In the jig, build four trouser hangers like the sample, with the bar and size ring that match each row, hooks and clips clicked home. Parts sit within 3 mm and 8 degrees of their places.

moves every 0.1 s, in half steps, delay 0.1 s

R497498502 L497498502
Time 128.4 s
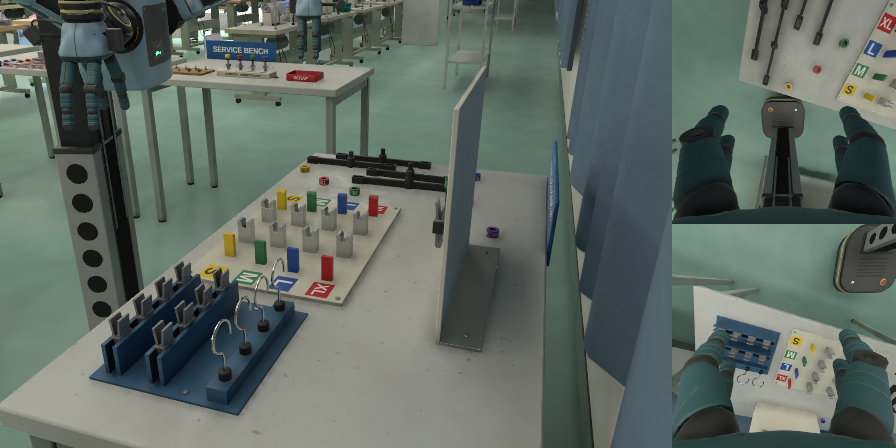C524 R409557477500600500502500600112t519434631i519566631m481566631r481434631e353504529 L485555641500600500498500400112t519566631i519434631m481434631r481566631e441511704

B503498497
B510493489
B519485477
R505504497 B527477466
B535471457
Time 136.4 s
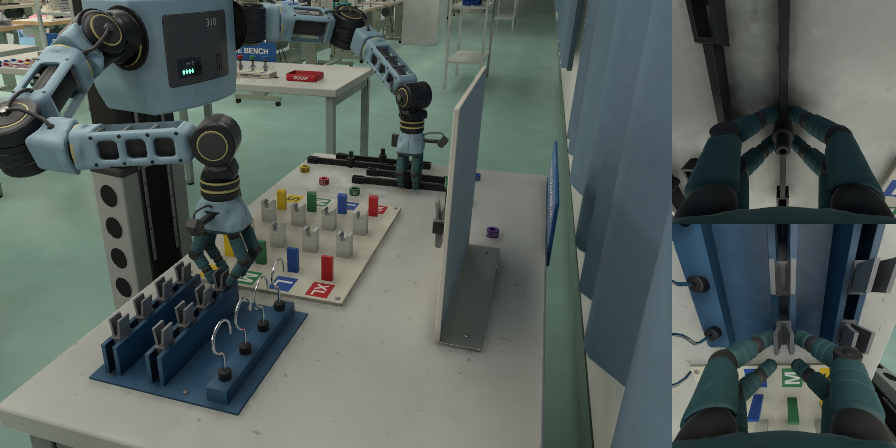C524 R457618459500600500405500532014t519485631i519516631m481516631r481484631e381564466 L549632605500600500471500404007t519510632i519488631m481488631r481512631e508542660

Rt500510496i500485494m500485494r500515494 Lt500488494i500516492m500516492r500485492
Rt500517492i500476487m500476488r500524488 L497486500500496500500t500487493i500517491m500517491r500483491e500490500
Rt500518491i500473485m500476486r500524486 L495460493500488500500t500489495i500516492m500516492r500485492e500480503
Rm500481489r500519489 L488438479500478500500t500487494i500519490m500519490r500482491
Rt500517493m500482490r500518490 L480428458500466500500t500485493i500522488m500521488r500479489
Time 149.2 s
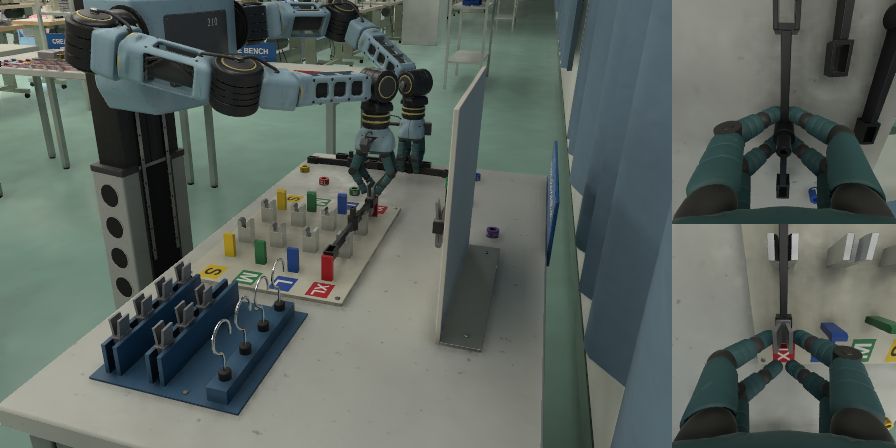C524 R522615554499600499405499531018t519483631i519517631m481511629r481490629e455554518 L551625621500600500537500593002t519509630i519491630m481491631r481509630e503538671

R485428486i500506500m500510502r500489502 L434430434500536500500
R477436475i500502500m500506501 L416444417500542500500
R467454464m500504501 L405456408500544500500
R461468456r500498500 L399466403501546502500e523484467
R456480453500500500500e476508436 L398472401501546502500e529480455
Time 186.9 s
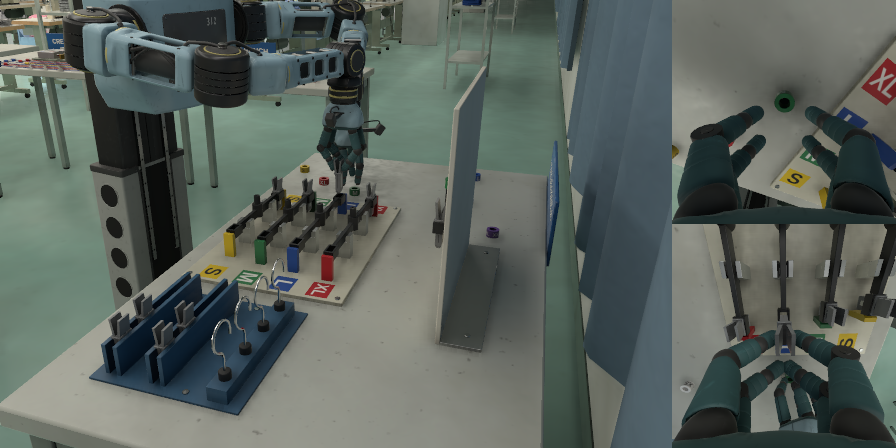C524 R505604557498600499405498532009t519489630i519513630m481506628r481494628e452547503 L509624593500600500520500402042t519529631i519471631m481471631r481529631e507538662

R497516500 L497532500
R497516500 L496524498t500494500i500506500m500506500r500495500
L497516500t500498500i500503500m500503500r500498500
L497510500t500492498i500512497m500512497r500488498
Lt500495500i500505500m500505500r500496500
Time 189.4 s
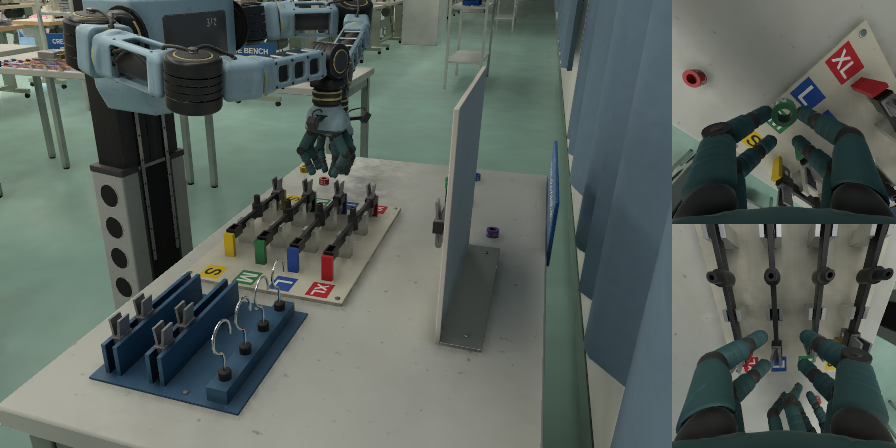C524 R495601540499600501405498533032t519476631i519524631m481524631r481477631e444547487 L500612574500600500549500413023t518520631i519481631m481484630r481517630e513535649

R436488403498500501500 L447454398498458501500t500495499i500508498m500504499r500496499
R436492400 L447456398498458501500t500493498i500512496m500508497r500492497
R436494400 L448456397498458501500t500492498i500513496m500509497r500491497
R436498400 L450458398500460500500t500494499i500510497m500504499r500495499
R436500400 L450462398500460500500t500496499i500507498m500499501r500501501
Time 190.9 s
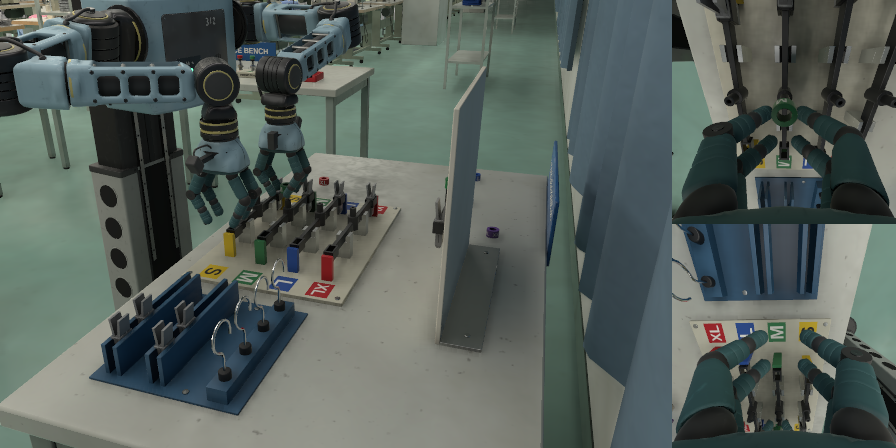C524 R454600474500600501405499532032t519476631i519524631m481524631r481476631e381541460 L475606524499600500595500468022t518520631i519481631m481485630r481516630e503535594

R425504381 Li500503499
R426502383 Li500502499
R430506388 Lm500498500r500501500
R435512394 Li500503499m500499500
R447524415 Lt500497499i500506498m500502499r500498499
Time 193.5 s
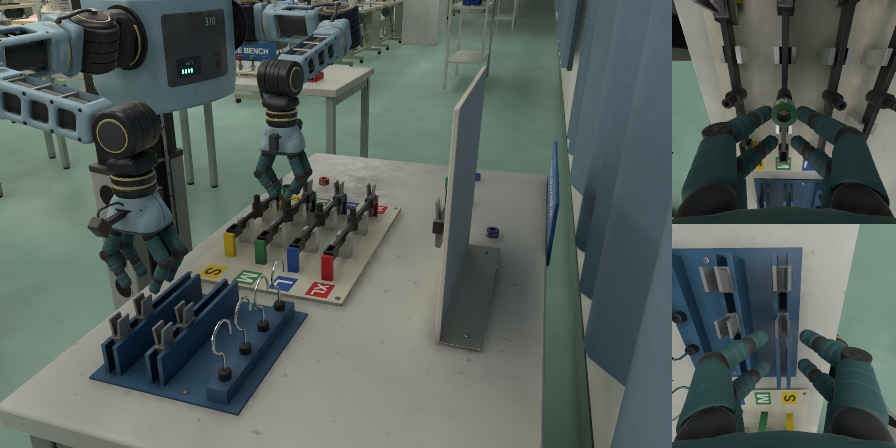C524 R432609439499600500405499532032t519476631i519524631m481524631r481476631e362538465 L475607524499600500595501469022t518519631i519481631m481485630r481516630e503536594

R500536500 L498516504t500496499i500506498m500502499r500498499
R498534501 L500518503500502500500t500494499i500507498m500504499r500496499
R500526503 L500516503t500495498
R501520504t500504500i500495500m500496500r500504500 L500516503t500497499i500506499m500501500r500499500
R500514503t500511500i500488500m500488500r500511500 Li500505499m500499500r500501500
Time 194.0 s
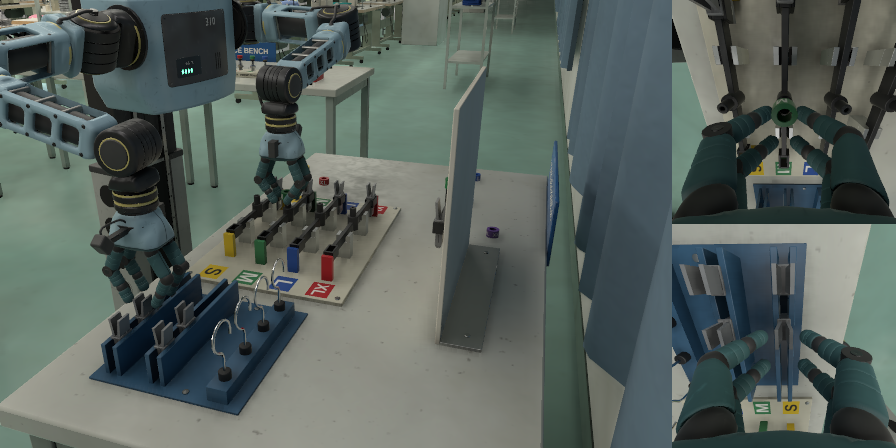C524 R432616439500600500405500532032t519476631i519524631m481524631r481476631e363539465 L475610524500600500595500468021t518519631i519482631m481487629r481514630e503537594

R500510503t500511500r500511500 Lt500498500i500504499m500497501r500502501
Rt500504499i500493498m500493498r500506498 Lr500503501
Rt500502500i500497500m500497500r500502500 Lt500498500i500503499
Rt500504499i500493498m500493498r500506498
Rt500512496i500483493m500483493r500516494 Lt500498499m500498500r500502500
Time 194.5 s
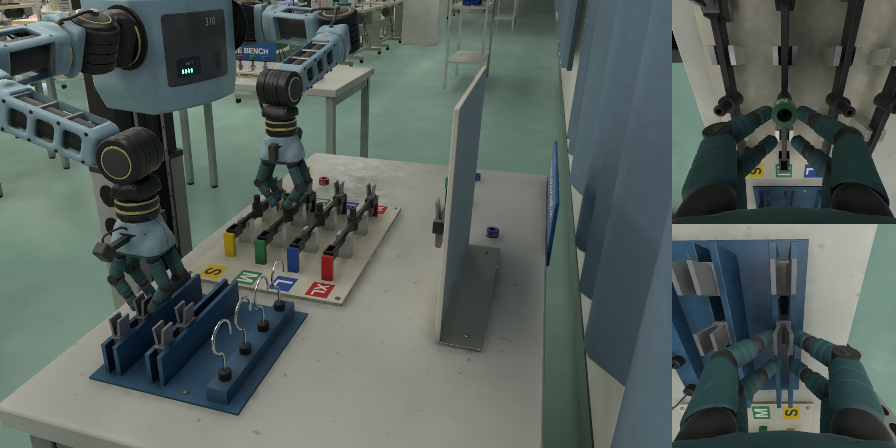C524 R432618439500600500405500532013t519485630i519514630m481513630r481486630e364539465 L475612524500600500595500468022t518520631i519481631m481485630r481516630e503538594

Rt500518492i500474486m500475487r500525487 Li500502499
Rt500517491i500474485m500480488
R498482504t500517492i500474486m500482489 L500504503t500499500i500501500
R498452504r500518490 L500514503t500500501i500501500m500501500r500499500
R500418503m500482489r500519489 L498518504t500502500i500498500m500499500r500501500
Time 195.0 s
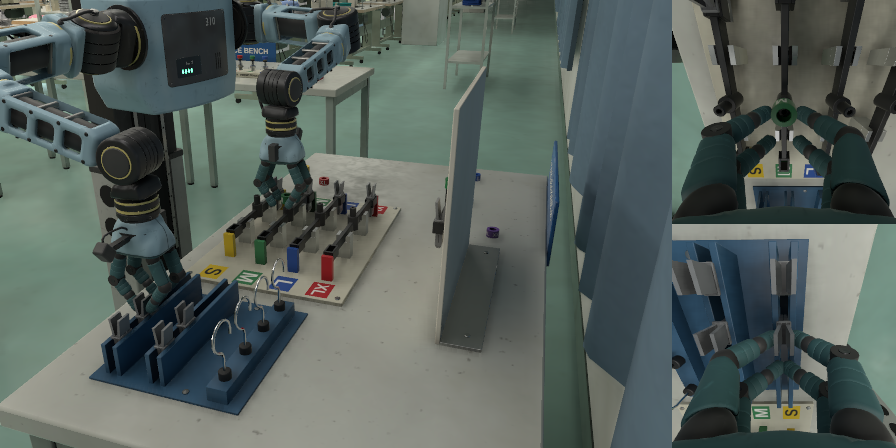C524 R432617439500600500405500532008t519488630i519512630m481505628r481494628e363539465 L475612524500600500595500468023t518520631i519480631m481483630r481518630e503538594

R500388503i500473485 Lt500504500i500496500m500497500r500504500
R499378506 L497494507t500509500i500491500m500490501r500509501
R500386510 L497466510t500507500i500493500
R504410527 L493446522m500492501r500506501
R513438557 L488440538
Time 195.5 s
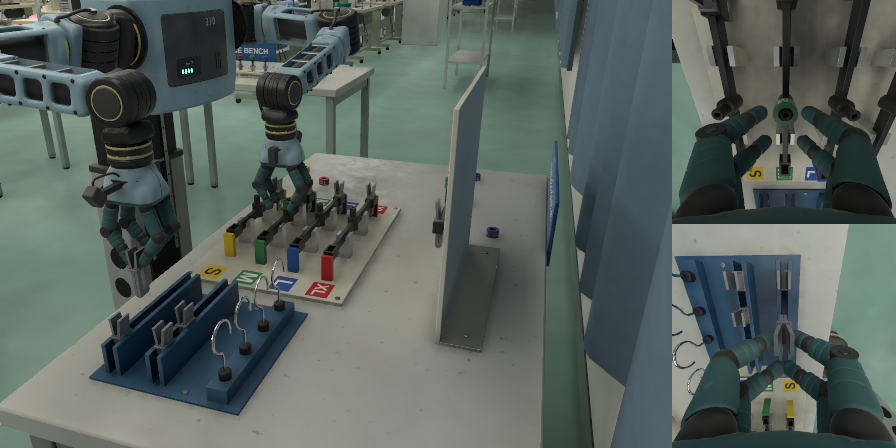C524 R432597439501600499405501532008t519488630i519512630m481505628r481494628e360536466 L475612525500600500595500468037t518527632i519474631m481476631r481524631e503538594

R521466588 L484446553r500502500
R530488614 L484458563
R535500628500500500500 L483468569t500497499i500504499m500504499r500496499
R535508635 L481478573t500491498i500513497m500513497r500486497
R535512639 L479484574t500496499i500505499m500505499r500495499
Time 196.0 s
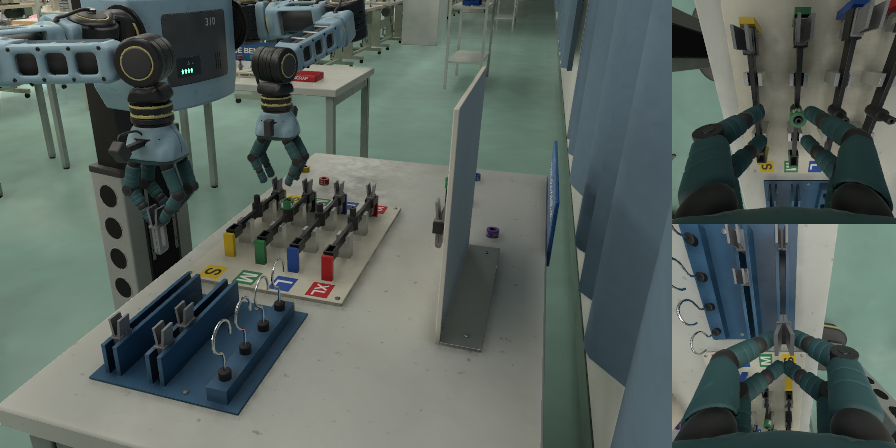C524 R437589457500600499405501532008t519488630i519512630m481505628r481494628e361536466 L472602535500600499595499468039t518528631i519473631m481473631r481527631e508532602

R535514639 L477488575t500490497i500514496m500514496r500486496
R537514641 L477496575t500502501i500496501m500496501r500505501
R537512641e587512477 L480506568i500495502
R535512639 L485520555
R534512633500500500500 L491532536
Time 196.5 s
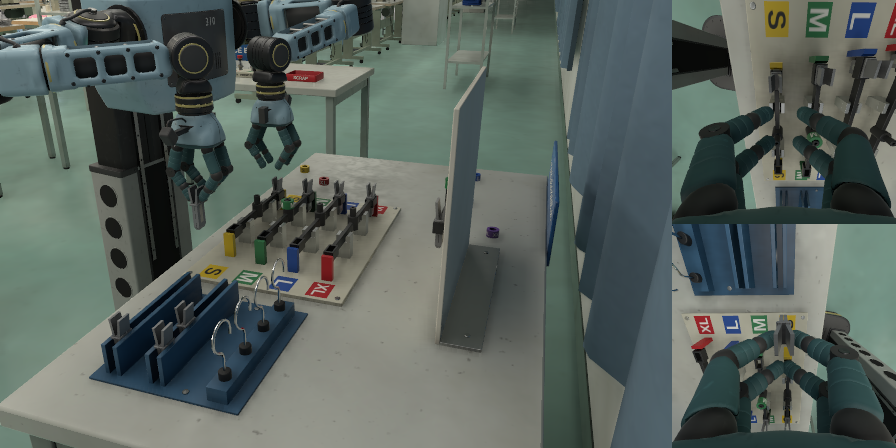C524 R446592486500600499405500532008t519488630i519512630m481505628r481494628e373539462 L468600550500600499595499468026t518522630i519480630m481480630r481520630e511530612

R531516623 L494536519
R529520612 L497530510
R522530590 L498518504
R515540563
R507542537
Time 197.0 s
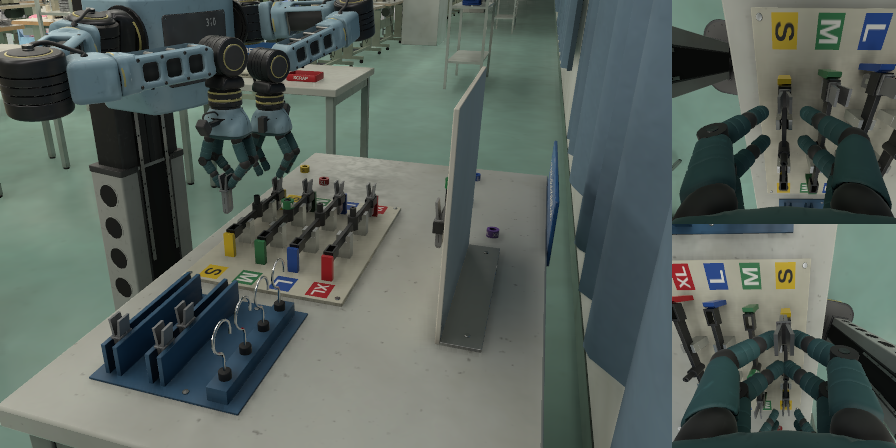C524 R453596510500600498405500532008t519488630i519512630m481505628r481494628e396543460 L467606555500600500595500468032t518524631i519476631m481477631r481524631e512533614

R503530518
R500516507
R500508503
R498504501
hold
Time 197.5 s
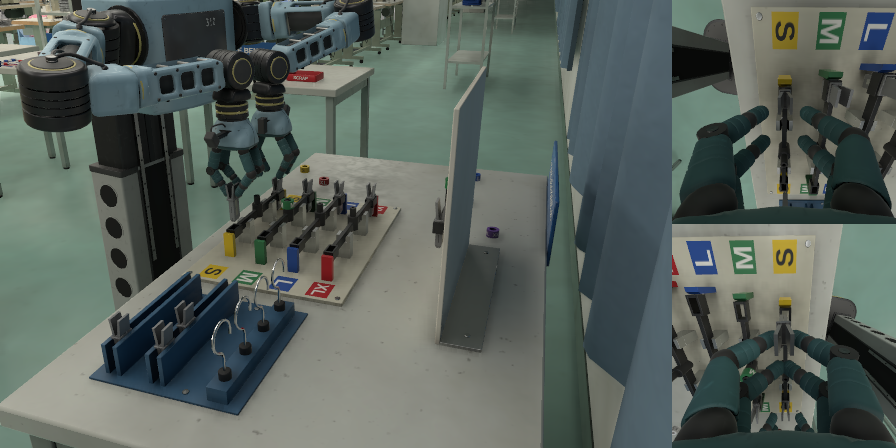C524 R454602514500600499405500532008t519488630i519512630m481505628r481494628e400546461 L467606555500600500595500468032t518524631i519476631m481477631r481524631e512533614

hold
hold
hold
R497504502501500502500 L500518503500498500500
R495508503502500503500 L500534500
R495510503 L500540500
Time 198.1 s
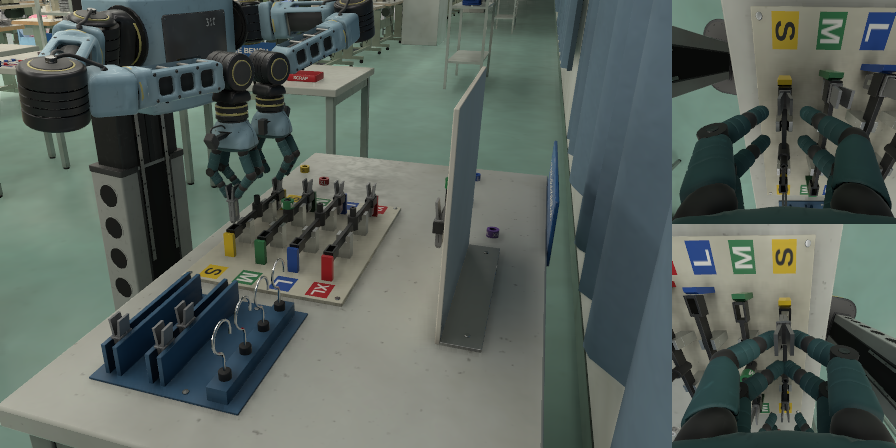C524 R454603514500600499405500532008t519488630i519512630m481505628r481494628e400547461 L467608555500600500595500468032t518524631i519476631m481477631r481524631e512533614

R497510502 L498536501500498500500
R498512501 L500528503e498508494
R500514503 L500522503t500494500i500506500m500505500r500495500
R500516503 L500516503t500488500i500512500m500511500r500489500
R500516503 Li500511500r500489500
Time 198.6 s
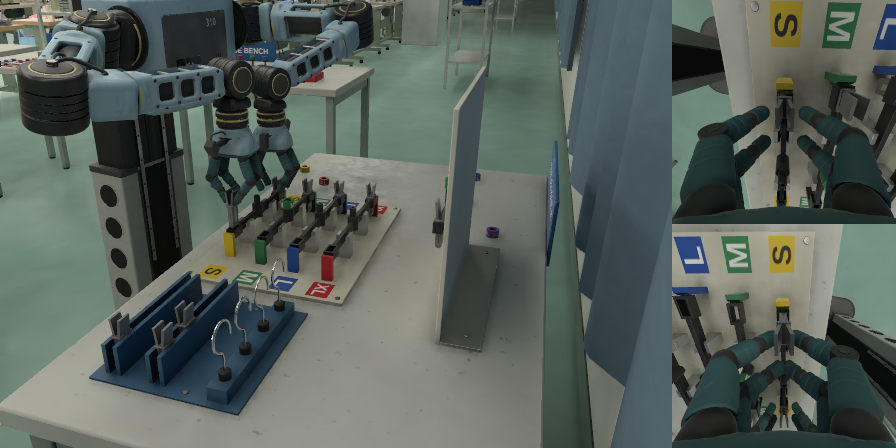C524 R453606514499600500405499532008t519488630i519512630m481505628r481494628e400548461 L467615554500600500595500469022t518519631i519481631m481481631r481520631e512536612

L498504501t500495498i500508497m500507498r500493498
Lt500498500i500503500m500503500r500497500
Lt500494498i500509497m500507498r500493498
R498500501 L500500503t500487495i500519492m500516493r500484493
Lt500481491i500528485m500524487r500475487
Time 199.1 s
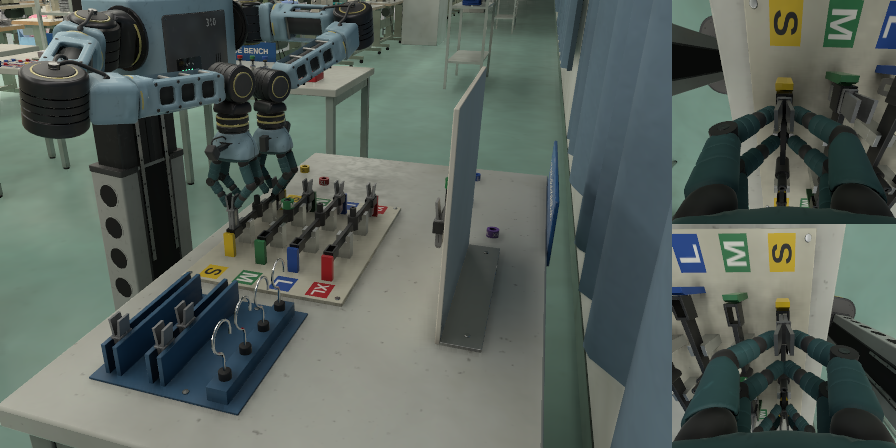C524 R453607514499600500405499532008t519488630i519512630m481505628r481494628e400549461 L467616554500600500595500469010t518513631i519487631m481490629r481510630e512537612

Lm500519489r500481489
Lt500483492i500526486m500516491r500484491
R500502503 Lt500485493i500525487m500515492r500486492
R500518503 Li500524488m500514493
R500536503 Lt500485494m500513493r500487493
R500544503e505510504 Lt500486494i500523488
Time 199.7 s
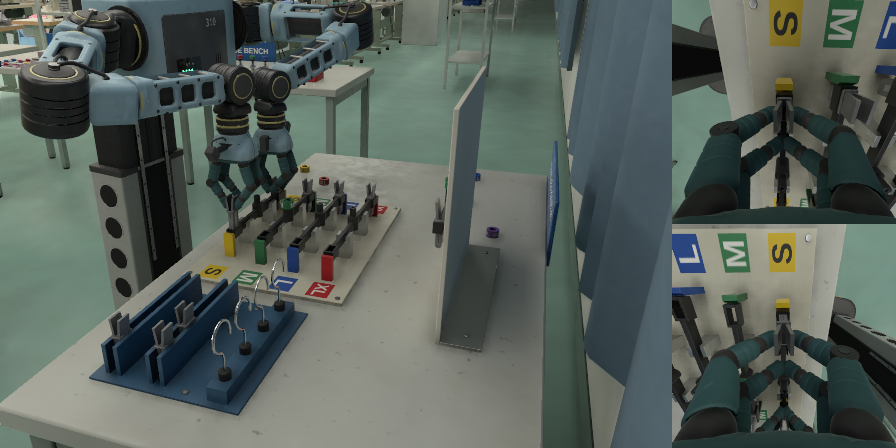C524 R453608514499600500405499532008t519488630i519512630m481505628r481494628e400549461 L467616554500600500595500469008t518512630i519488631m481494627r481505627e512537612

R498542501t500520490i500469481m500478485r500523485 L498502501t500483492i500527485m500517490r500483490
R498536501t500527484i500459469m500468474r500533474 L498510504t500475486i500537475m500527481r500473481
R497534502t500528483i500458467m500467472r500534473 L498520504t500475485i500538473m500528480r500472480
R497530502 L498524504t500475485m500528479
R498532504t500528483r500533472 L500530503t500474485i500538472m500529478r500471478
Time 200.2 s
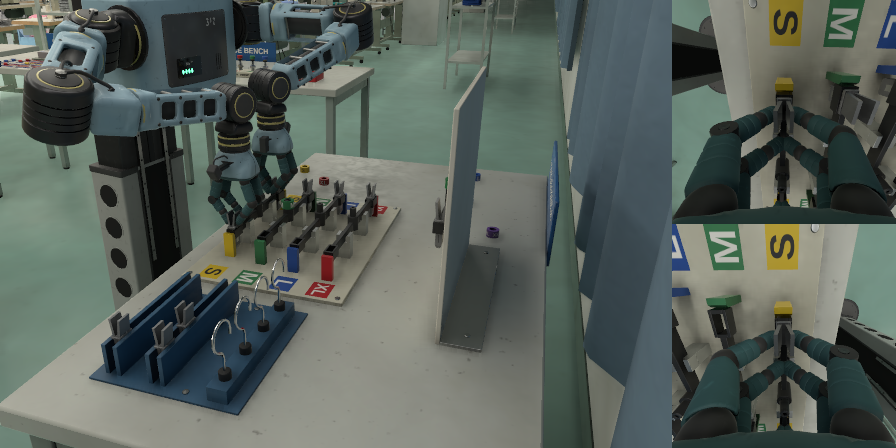C524 R453616514499600500405499532007t519489629i519511630m481504628r481495628e400551462 L467616554500600500595500469007t518511630i519488630m481495627r481505627e512537612

R500530503t500529481i500458465m500465469r500535470 Lt500471482i500541467m500532473r500468473
R500524503t500531480i500456463m500464467r500536468 Lt500476486i500536475m500528479r500472479
R501502502t500532479i500455460m500462464r500537465 L501510502t500491496i500514494m500511494r500489494
R501482502r500538464 L501496502t500501500i500499500m500499500r500501500
R501478502 L501490502t500503501i500497501m500497500r500503500
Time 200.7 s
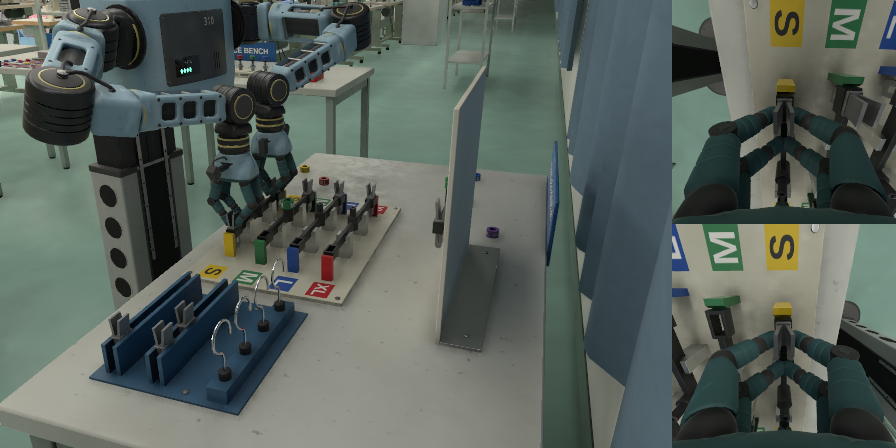C524 R453617514499600498405499532006t519489628i519511629m481504628r481495627e401552462 L467617555501600501595500469007t518512628i519489629m481495627r481505627e511538611

R500480503i500455459 L501488502t500504501i500497500m500497500r500503500
L497488502497500500500m500498500
R497492502 Lt500501500
Lt500499500r500501500
Lt500499500i500499500m500496501r500504501
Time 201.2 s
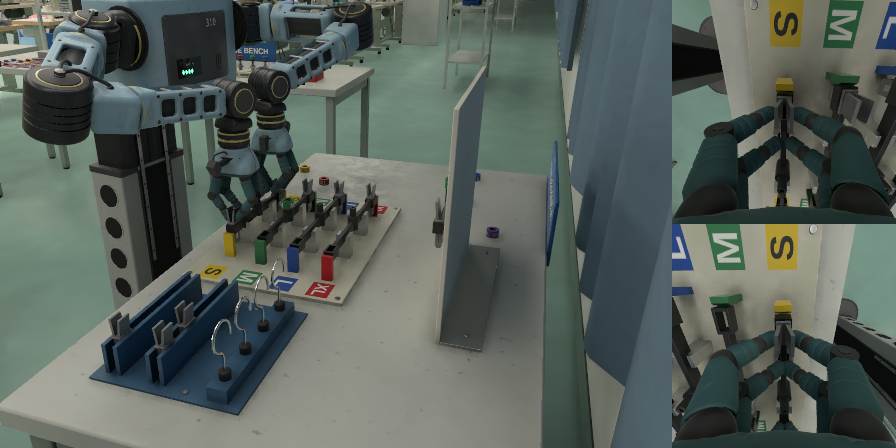C524 R453614515499600500405499532006t519489629i519511630m481504628r481495627e400551462 L467616555500600500595500469015t518516629i519484630m481491628r481509628e512537612

hold
L500500503
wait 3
R498500501
hold
hold
R497510502t500518491i500472484m500477485r500523485
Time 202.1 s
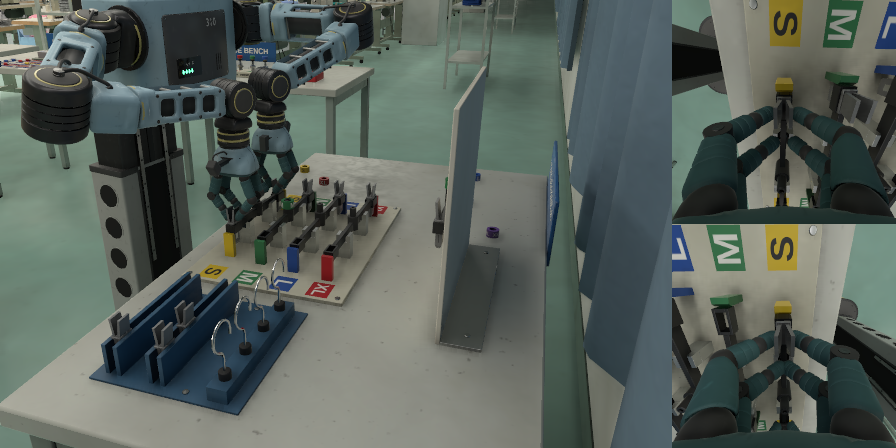C524 R453614514499600500405499532006t519489629i519511630m481504628r481495627e400551462 L467616554500600500595500469015t518515629i519484630m481488629r481512629e512537612

R497520502t500501500i500501500m500499500r500499500
R498520501t500498500i500502500m500502500r500498500
R500506503t500496500i500503500m500504500r500496500 Lt500499501i500502501m500499502r500501502
R500474503t500490501i500508500m500513501r500489501 L500502503
R499442498t500487501i500510500m500514502r500487502 Lt500498501i500503501m500500502r500500502
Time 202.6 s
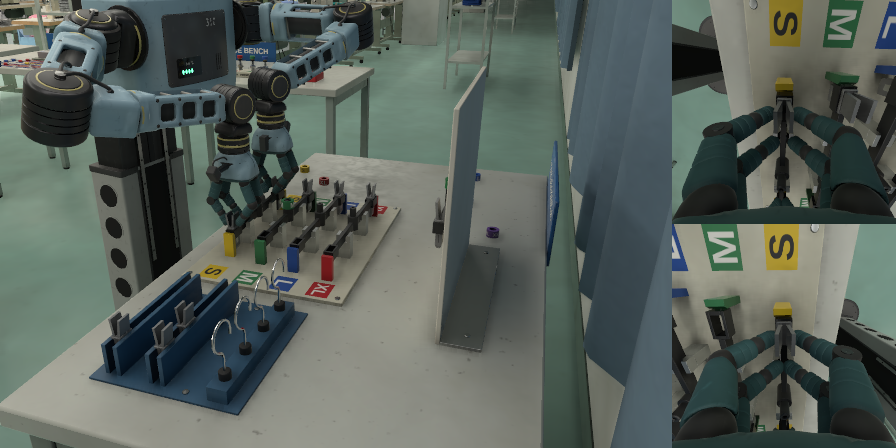C524 R453617514498600500405499532014t519485629i519515630m481508628r481491628e399551462 L467616554500600500595500469014t518515630i519484630m481487630r481513630e512537612

R498426480t500493501i500508500m500513502r500488502 L500502503t500501501i500499500m500498501r500502501
R495426452t500498501m500508502r500492502 Lt500488495i500520491m500519491r500481491
R494440416i500501501m500505501 Lt500476486i500537476m500536476r500464476
R494456389t500500501r500497501 Lt500470481i500542467m500540468r500460468
R493470373 L498494501t500474485i500538472m500532476r500469476
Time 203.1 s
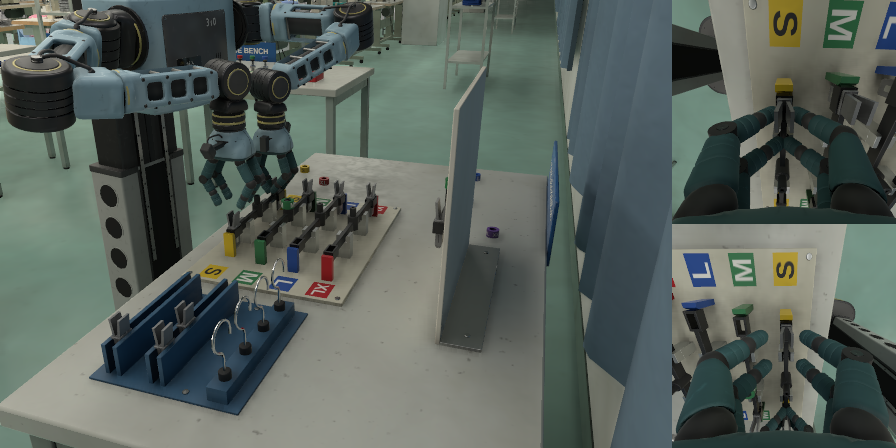C524 R453604507499600500405499532031t519476631i519524631m481522631r481478631e393546460 L467616555500600500595500469008t518512630i519488630m481495627r481505627e512537612

R492482365m500501500 L498486501t500476487i500537474m500530478r500470478
R491488364499500498500 L498484501t500477487i500536475m500529479r500472479
R492492361 L500486503t500478488i500535476m500528480r500472480
R491494364 Li500534477m500527481r500473481
R491496364 Lt500479489i500534478m500526482r500474482
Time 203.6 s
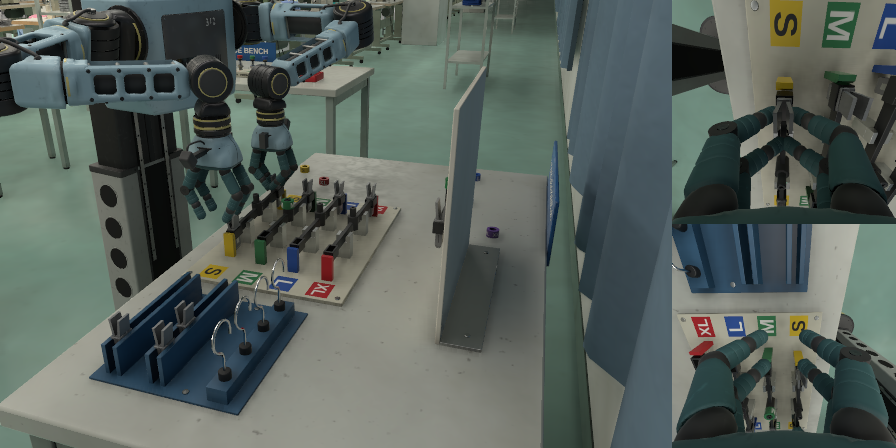C524 R451600478499600501405499532032t519476631i519524631m481524631r481476631e377541461 L467614554500600500595500469007t518511629i519488630m481495627r481505627e512536612

R493496370 L500498503
R493496377
R492500385
R492506393 Li500533479m500525483r500475483
R493516404e517498496
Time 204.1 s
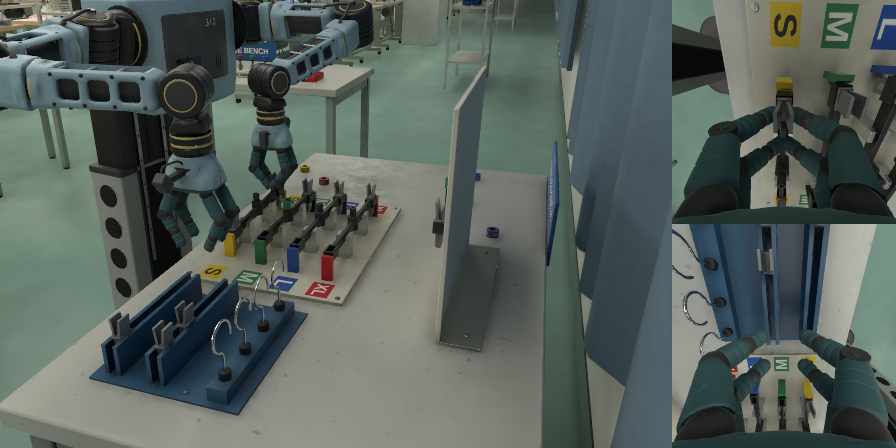C524 R449599451500600501405499532032t519476631i519524631m481524631r481476631e374540461 L467614554500600500595500469007t518511629i519488630m481495627r481505627e512536612

R495528417496500498500
R498542442 Lt500480490
R498548467
R498542487
R500526497
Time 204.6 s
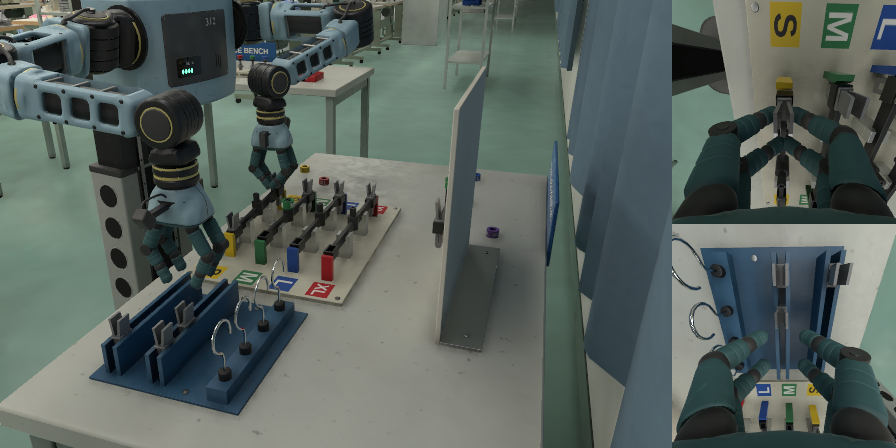C524 R448606434500600501405500532032t519476631i519524631m481524631r481476631e377541461 L467614554500600500595500469008t518512629i519488630m481495627r481505627e512536612

R500512503
hold
hold
hold
R501516502
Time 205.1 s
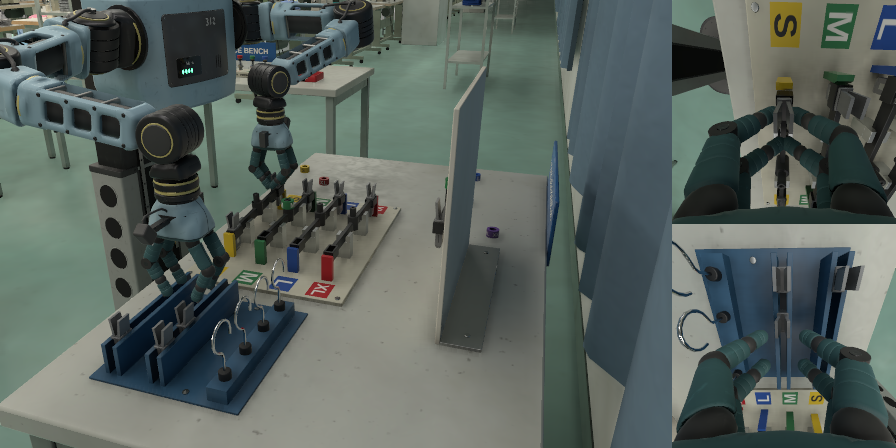C524 R448609433500600500405501532032t519476631i519524631m481524631r481476631e377542461 L467614554500600500595500469008t518512629i519488630m481495627r481505627e512536612

R501532502501500502500
R501538502
R501534502
R500526503
R500520503t500506500i500493500m500495500r500506500
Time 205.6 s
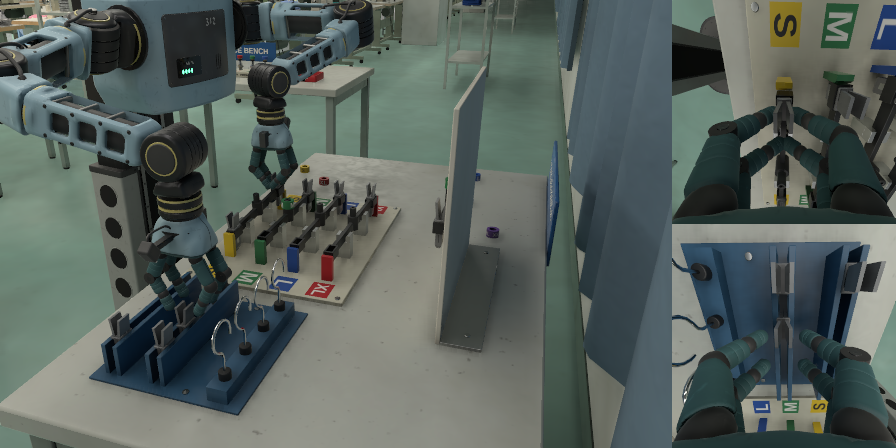C524 R449616433500600501405499532032t519476631i519524631m481524631r481476631e379543461 L467614554500600500595500469008t518512629i519488630m481495627r481505627e512536612

R498514501t500504499i500497499m500497499r500503499
R498508501t500508498i500487496m500488497r500513496
R500504503t500505500i500495500m500496500r500505500
hold
Rt500503501i500499502m500499502r500501502
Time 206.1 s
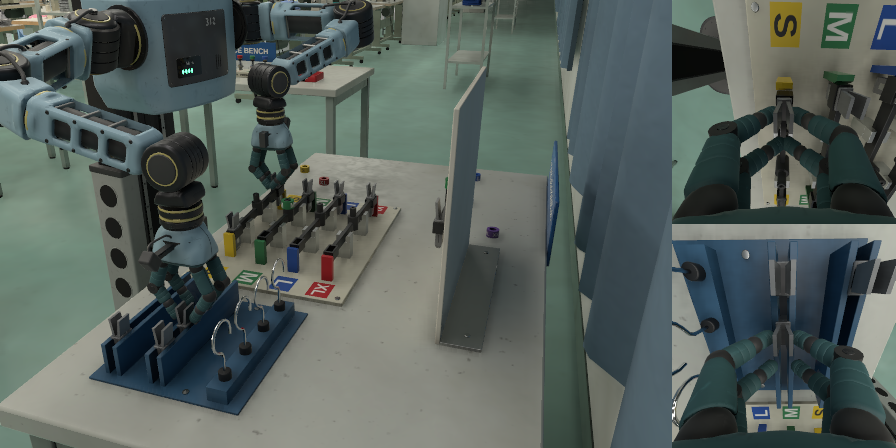C524 R449618433500600500405500532014t519484630i519514630m481516630r481485630e380544461 L467614554500600500595500469008t518512629i519488630m481495627r481505627e512536612

Rt500504501i500497501m500497501r500503501
Rt500503500i500497500m500496500
Rt500505498i500492497m500493497r500507497
R498482501t500511495i500482492m500485493r500516493 L500506503t500490496i500518492m500513493r500487493
R500454503t500513493i500479489m500482491r500518490 L500518503t499500500i500499500m500501500r500501500
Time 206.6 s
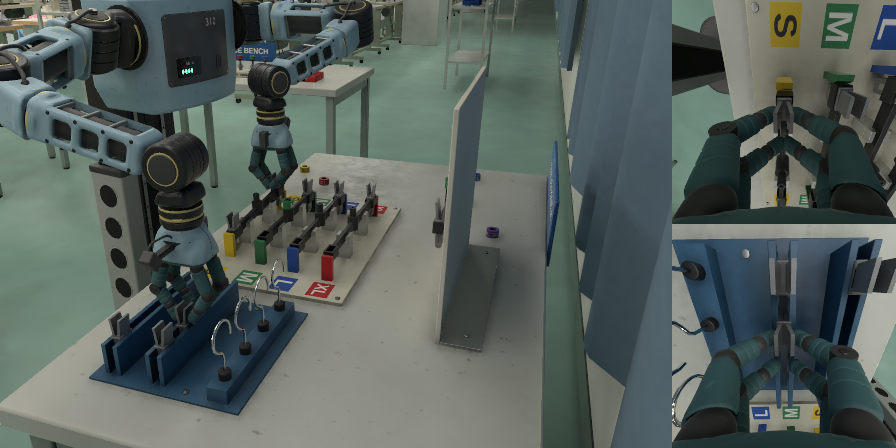C524 R449618433500600500405500532010t519487631i519513631m481511630r481490630e380544461 L467614554500600500595500469008t518512629i519488630m481495627r481505627e512536612

R500420503t500511495i500481491m500488495r500512494 L498522504t500502500i500498500m500498500r500502500
R500394503t500512495i500480491r500510495 Lt500504500i500496500m500496500r500504500
R500390507t500513495i500478490m500487494r500513494 L500492503t501510500i500492500m500488501r500511501
R501400512t500514494i500477489m500486493r500514493 L503460500t500511501i500491500m500487502r500513502
R506422533i500478489m500487493r500513493 L514434500t500507501m500488502r500512502
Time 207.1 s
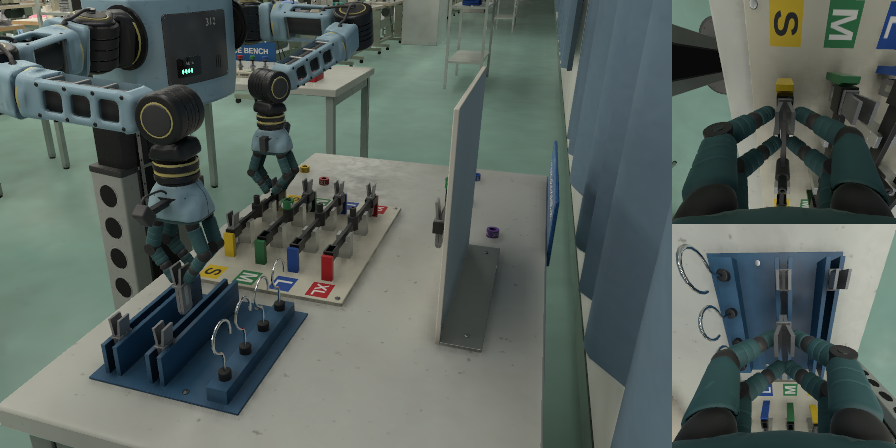C524 R449601433500600500405500532008t519488630i519512631m481506628r481495628e377541461 L467615555500600500595500469022t518520630i519481630m481487629r481513629e512537612

R515448558t500513495i500480490m500489494r500512494 L528420497t500502501i500496501m500492502r500508502
R521470588t500512495i500481491m500490495r500510495 L547426496m500495501
R528486608t500511495i500482491 L565440495500502500500m500497501r500503501
R530496621t500511496i500483492m500492496r500509496 L571464493
R533502629500498500500t500510496r500508496 L566490492
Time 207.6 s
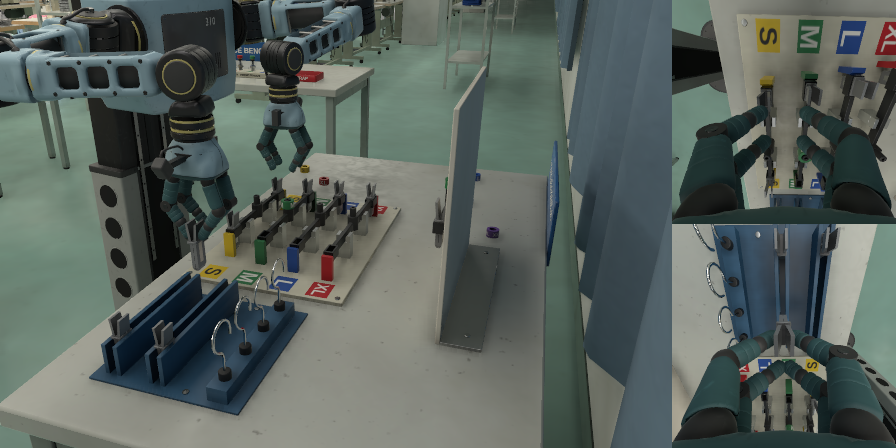C524 R453592448500600500405500532008t519488630i519512631m481506628r481495628e377539461 L476601553500600500595500469032t518524631i519476631m481477631r481523631e513530618

R532506632e538500495 L547514494m500499500
R532508632500500500500i500484493m500493497 L528532497
R532508632r500507496 L513536501
R532508632t500509496i500485493 L502528503
R532506632t500509497m500494497r500507497 L500518503
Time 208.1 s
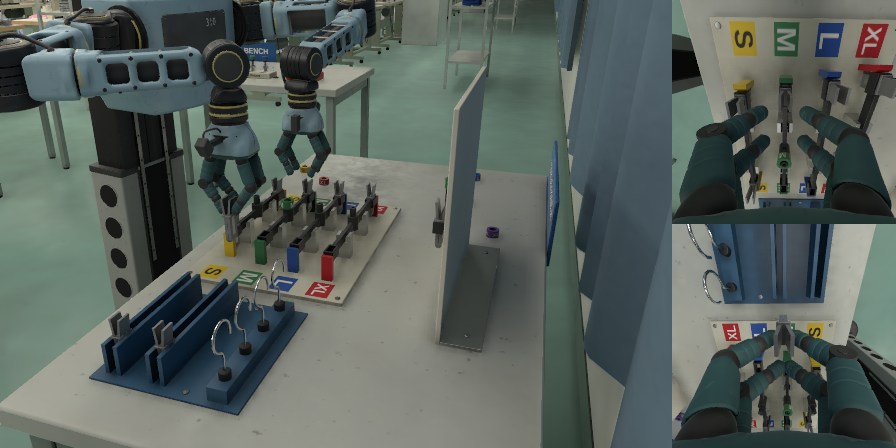C524 R461593475500600499405500532008t519488630i519512631m481506628r481495628e385540460 L484605552500600500595500469032t518524631i519476631m481476631r481523631e513532620

R532506632
R532510627
R528518615
R521528591i500486494r500506497
R513540560t500508497i500487495m500495498r500505498
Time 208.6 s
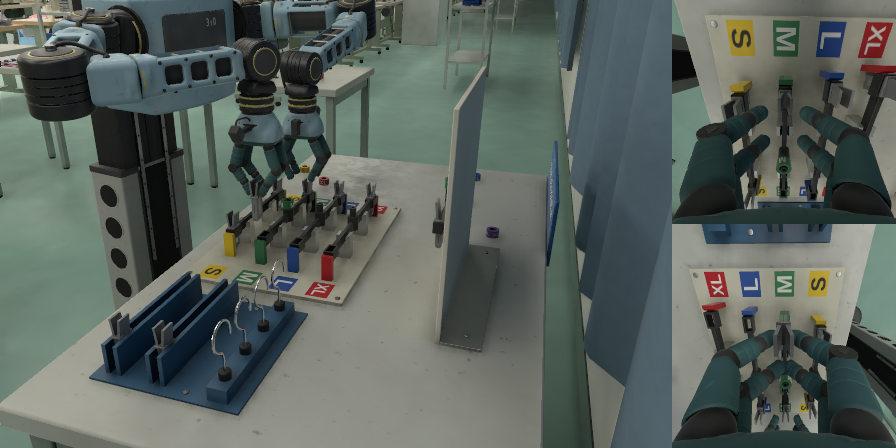C524 R468596501499600499405500532008t519487631i519512631m481507628r481495628e402543461 L484607552500600500595500469032t518524631i519476631m481476631r481523631e513533620

R505538531i500488495m500496498r500504498
R500528514t500507497
R499514506i500489496m500497499r500503499
R498508501
R498504501i500488495r500504498
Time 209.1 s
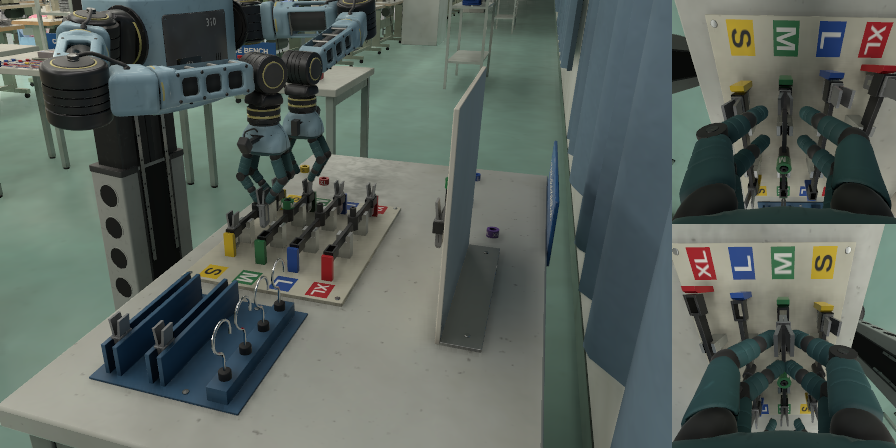C524 R469602507500600499405500532009t519488631i519512631m481507628r481494629e407546463 L484607552500600500595500469032t518524631i519476631m481476631r481523631e513533620

hold
hold
hold
R500508500502500503500i500487495m500495498r500505498 L498516501500502500500e499502496
R500516500505500504500e504502502 L500532500
R500520500e504500502 L500538500
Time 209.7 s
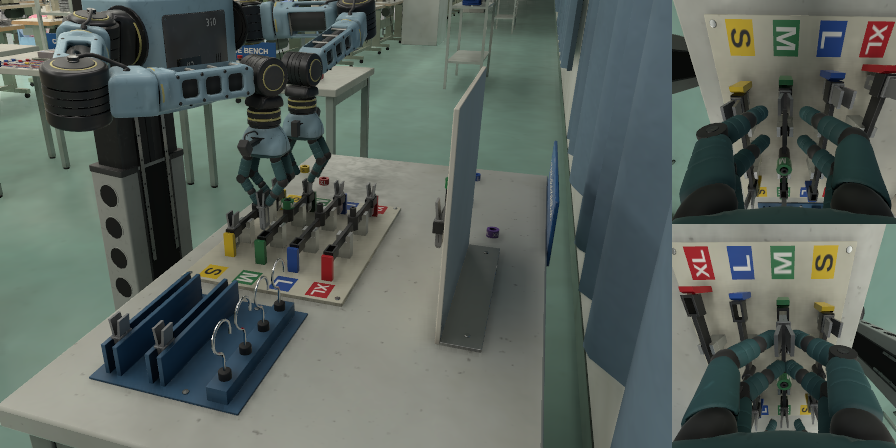C524 R469603507499600500405499532009t519488631i519512631m481507629r481494629e407547463 L484608552500600500595500468032t518524631i519476631m481476631r481523631e513533620

R500518500 L500534500
R500516500 L498526501
R498516501 L498522504t500494500i500507500m500506500r500494500
L500516503t500496500i500504499m500503500r500497500
L500510503t500492498i500513496m500512497r500488497
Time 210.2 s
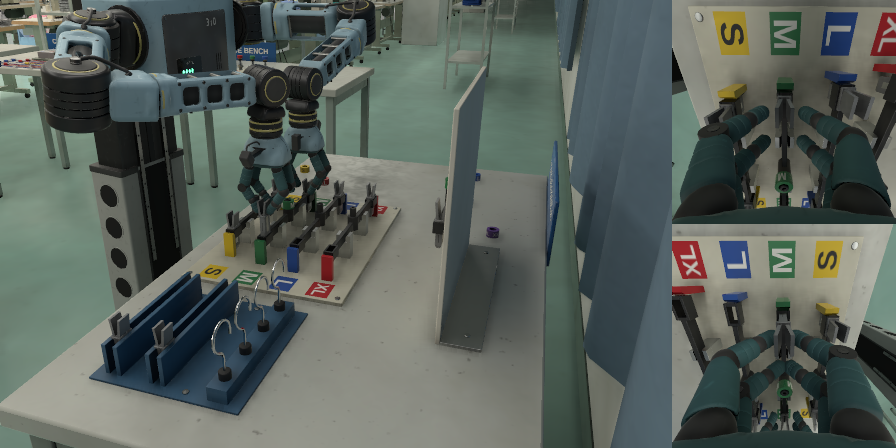C524 R469608506498600502405497532009t519487631i519512631m481507629r481494629e407547463 L484615551500600500595500468026t518521631i519478631m481478631r481521631e513536618

Lt500495500i500506500m500505500r500495500
hold
Lt500497501i500502501m500502501r500498501
Lt500497501i500503501m500503501r500497501
Lt500494498i500510497m500509497r500491497
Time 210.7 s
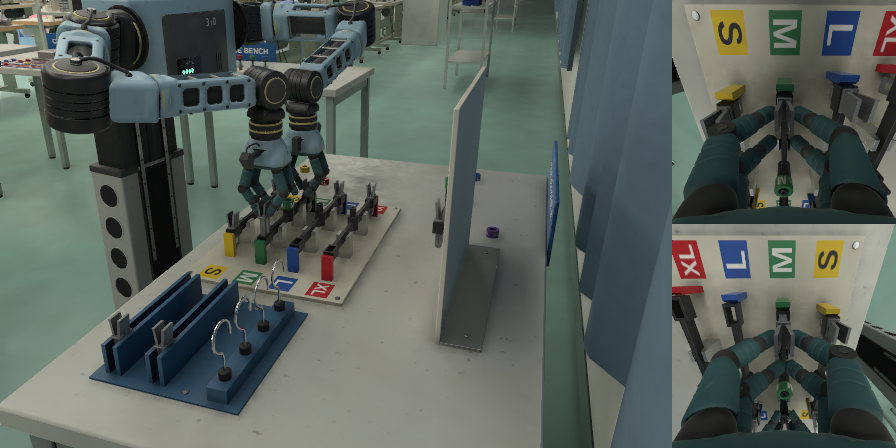C524 R469608506498600502405497532009t519487631i519512631m481507629r481494629e407547463 L484616551500600500595500468013t518514631i519486631m481485631r481515631e513536618

Lt500487494i500520491m500519491r500481491
R498510501 L498500501t500485492i500524487m500521488r500479488
R498528501 Lt500488494i500520489m500513493r500487493
R498542501 Lt500487495i500521490m500512494r500487494
R498544504 Lt500484493i500524487m500516492r500484492
